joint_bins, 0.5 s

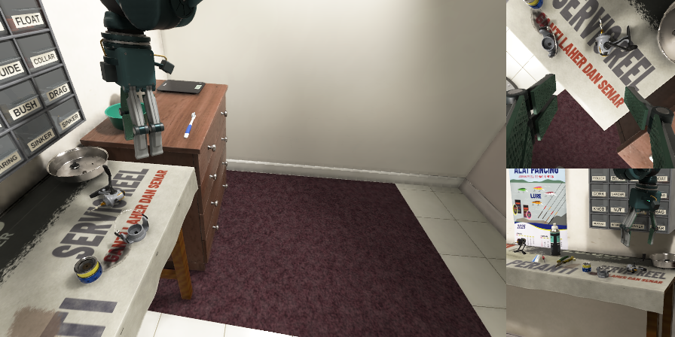R joints 7 51 120 9 92 -72, 1054 -88 173, -1 15 -99, 90 -43 -7, 105. Torso joints 170. Camera 608 302 495, 28 -76 -59, -92 -38 6

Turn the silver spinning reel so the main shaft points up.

118 162 112 133 130 103 164 128
